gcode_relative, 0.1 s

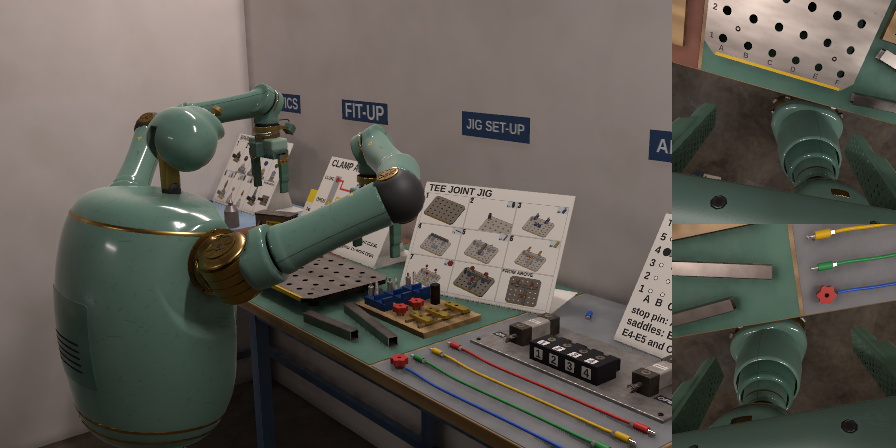R 454 -187 245, 0 0 -100, 0 -100 0, 110. L 491 263 308, 0 0 -100, 0 -100 0, 110. Base. Camera -590 -1427 707, 59 77 -25, 79 -61 -4

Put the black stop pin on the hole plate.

M100 (base) 6.5 -5.9 -0.1
